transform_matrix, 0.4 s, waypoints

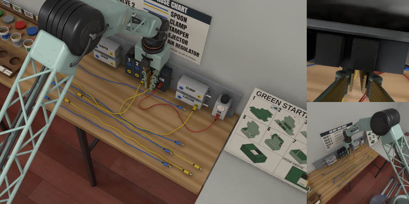R 895 -138 916, 0 0 -100, -10 -100 0, 11. Base. Camera 33 -484 2098, 54 20 -82, 42 -91 5
matrix: 0.995 -0.099 0.000 0.895 -0.099 -0.995 -0.001 -0.138 0.000 0.001 -1.000 0.916; gripper: 0.011
base: 0.000 0.000 0.000

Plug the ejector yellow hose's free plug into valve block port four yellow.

matrix: 0.995 -0.098 0.001 0.896 -0.098 -0.995 -0.001 -0.138 0.001 0.001 -1.000 0.917; gripper: 0.022
